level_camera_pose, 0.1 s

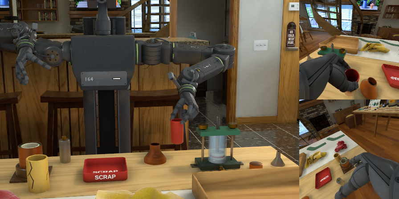R -384 157 1305, 73 62 -29, -57 31 -76, 81, tips 13 -10 103, 18 89 104, 3 90 105, -11 90 102, -24 88 86. L 94 318 1276, -55 72 -42, -61 0 80, 25, tips 13 -12 104, 12 -63 105, 5 -37 56, -8 -34 51, -18 -34 46. Base. Camera 447, 0 19 98, 100 1 0
R404539576573562471443531424081t500500500i500500500m500500500r500500500l500500500 L523579569445572458439500580025t500500500i500500500m500500500r500500500l500500500 B500500500

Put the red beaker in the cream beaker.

L509568564442572462445500583010t501483497i502517496m500500498r500500498l500500499
